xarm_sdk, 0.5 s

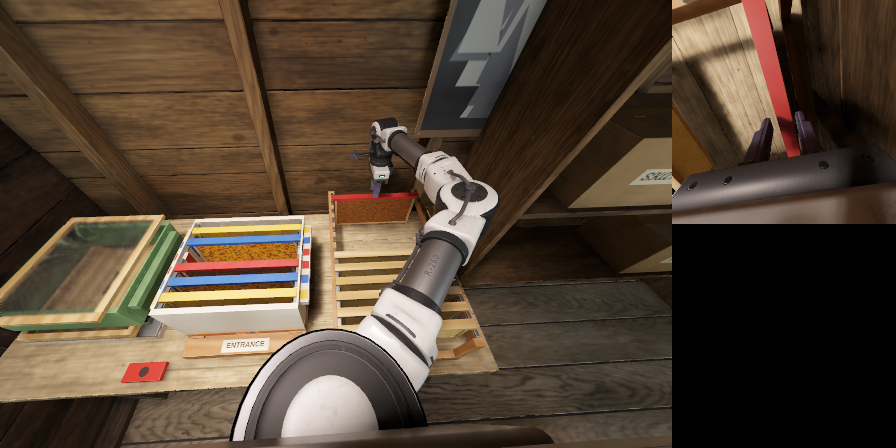R 864 -178 197, 0 0 -100, 100 -1 0, 32. Base. Camera 248 -4 732, 65 -4 -76, -5 -100 0
arm.set_servo_cartesian([863.9, -178.1, 196.6, -179.9, -0.1, 89.6])
arm.set_gripper_position(251)
base.move(0.0, 0.0, 0.0)

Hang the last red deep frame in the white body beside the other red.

arm.set_servo_cartesian([863.9, -182.8, 165.8, -180.0, 0.0, 89.6])
arm.set_gripper_position(3)
base.move(-0.2, 0.2, 0.0)
